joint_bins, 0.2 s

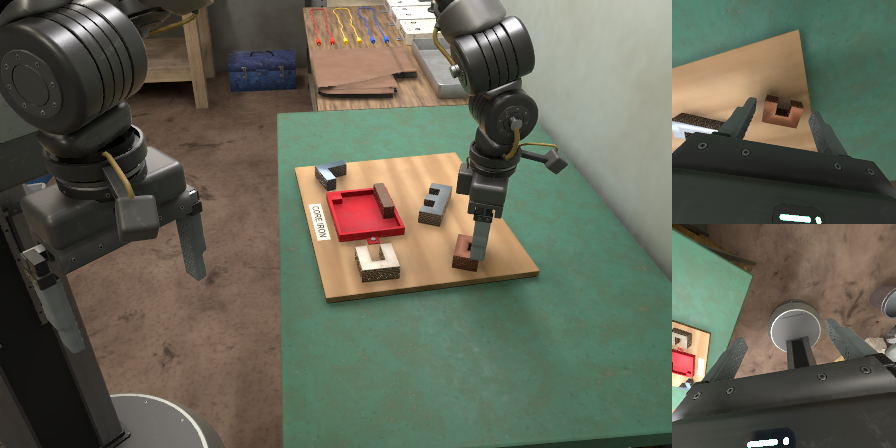R joints 138 -9 -131 103 -32 37 -157, 457 8 253, 0 0 -100, 0 -100 0, 110. L joints -62 133 21 88 -42 19 -26, 512 524 64, 0 0 -100, 44 -90 0, 74. Torso joints 734. Base. Camera 839 -145 599, -56 59 -58, 73 68 -1

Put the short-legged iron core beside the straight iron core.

128 128 128 128 128 128 128 255 122 128 129 127 131 126 129 172 128 128 128 128
